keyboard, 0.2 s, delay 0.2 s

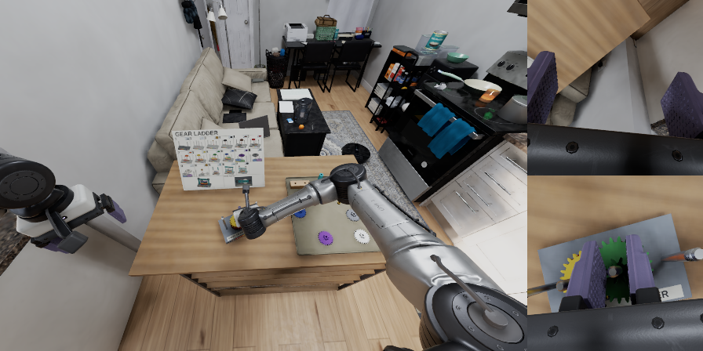R -79 646 357, -25 70 67, 94 0 35, 21. L -378 375 161, 0 100 0, -77 0 -64, 94. Base. Head -40 50. Camera 751, 0 77 64, 100 0 0

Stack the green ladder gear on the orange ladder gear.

R> f3 x21
